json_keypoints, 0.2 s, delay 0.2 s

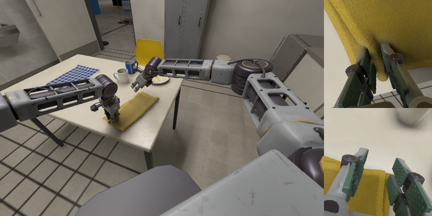R 785 -177 849, 57 30 -77, 47 -88 0, 42. L 644 16 789, 17 10 -98, -86 -47 -20, 20. Camera 102 -35 1325, 65 -30 -70, -42 -91 0
{"right": {"points": [716.6, -214.0, 940.8, 770.0, -149.9, 849.0, 799.4, -204.9, 849.0]}, "left": {"points": [622.6, 4.1, 906.3, 626.2, 6.0, 784.7, 660.9, 25.1, 792.7]}}

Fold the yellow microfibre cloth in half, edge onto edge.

{"right": {"points": [716.5, -214.1, 940.8, 769.9, -150.1, 849.0, 799.3, -205.0, 849.0]}, "left": {"points": [616.6, 0.8, 907.8, 623.4, 4.4, 786.9, 651.8, 20.0, 793.5]}}
